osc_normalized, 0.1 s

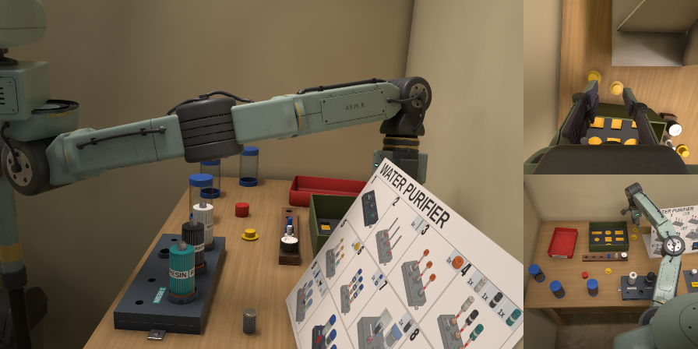R 850 -186 111, -7 -20 -98, -99 11 5, 41. Base. Camera 437 -935 459, 20 94 -29, 98 -20 4

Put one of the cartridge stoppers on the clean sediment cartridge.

[0.051, -0.027, -0.073, -0.014, -0.001, -0.045, 0.32, 0.000, 0.000, 0.000]
